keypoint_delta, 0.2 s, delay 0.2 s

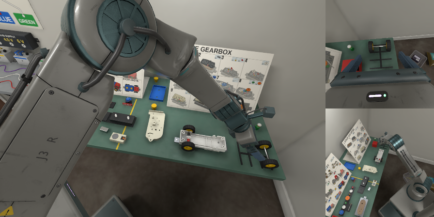R 354 453 255, 73 68 -13, -16 -1 -99, 110. Camera 550, 3 75 66, 100 -5 0

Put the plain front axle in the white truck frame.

R553523490502499500502500500
